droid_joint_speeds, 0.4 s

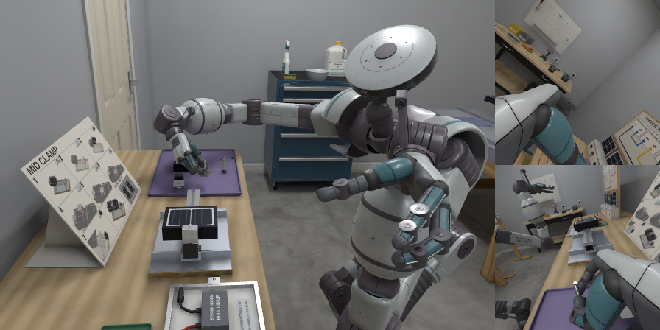R joints 100 69 -62 96 136 -85 -21, 604 -318 63, -61 33 -72, 48 88 -1, 0, tips 24 45 133, 27 68 136, 9 55 79. L joints 81 20 20 136 -14 -105 78, 637 525 365, 97 7 -24, 7 -100 -1, 119, tips 21 14 152, 30 -130 154, 6 -130 154. Torso joints 313. Base. Camera 941 859 612, -36 -85 -39, -93 38 3

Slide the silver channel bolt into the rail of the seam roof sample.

[-0.05, 0.19, 0.05, 0.31, -0.14, 0.67, 0.55, 1.00, 0.000, 0.000, 0.000, 0.000, 0.000, 0.000, 0.000, 0.000, 0.000, 0.00, 0.00, 0.00, 0.00, 0.00, 0.00, 0.00, 0.00, 0.000, 0.000, 0.000, 0.000, 0.000, 0.000, 0.000, 0.000, 0.000, 0.000, 0.000, 0.000, 0.000]
